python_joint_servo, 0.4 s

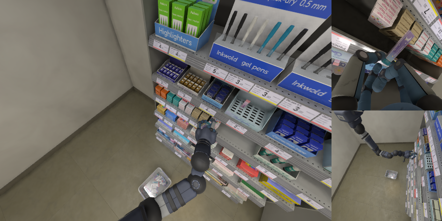R joints -2 18 92 -44 -39 -61, 561 208 1163, 72 57 -40, -52 82 22, 15, tips 0 -15 146, -20 0 94, 0 16 147, -27 0 146. Torso joints 594. Base. Camera 230 62 1749, 23 47 -85, 90 -44 0
arm.servo_j([-0.040, 0.318, 1.606, -0.760, -0.680, -1.069])
arm.gripper.move(0.015)
arm.move_thumb(0.000, -0.015, 0.146)
arm.move_index(-0.020, 0.000, 0.094)
arm.move_middle(0.000, 0.016, 0.147)
arm.move_ring(-0.027, 0.000, 0.146)
torso.move(0.594)
base.move(0.000, 0.000, 0.000)

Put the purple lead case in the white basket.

arm.servo_j([-0.149, 0.244, 1.461, -0.654, -0.603, -1.142])
arm.gripper.move(0.000)
arm.move_thumb(0.000, -0.011, 0.144)
arm.move_middle(0.000, 0.011, 0.145)
arm.move_ring(-0.027, 0.000, 0.147)
